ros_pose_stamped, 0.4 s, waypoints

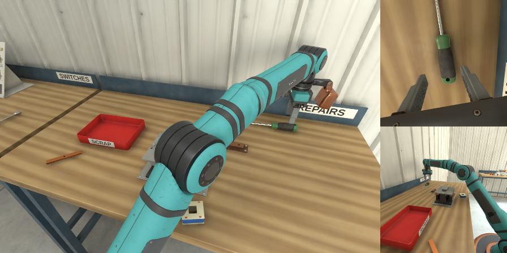R 907 -435 74, 0 0 -100, 99 12 0, 56. Base. Camera 146 -290 515, 76 28 -59, 34 -94 -2
pose: {position: {x: 0.9074, y: -0.4351, z: 0.0737}, orientation: {x: -0.664, y: -0.748, z: 0.000, w: 0.002}}
gripper: {position: 0.0563}
base: {forward: 0.0000, left: 0.0000, turn_left: 0.000}

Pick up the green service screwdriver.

pose: {position: {x: 0.9131, y: -0.4446, z: 0.0694}, orientation: {x: -0.671, y: -0.741, z: 0.003, w: 0.000}}
base: {forward: 0.0003, left: -0.0006, turn_left: 0.000}
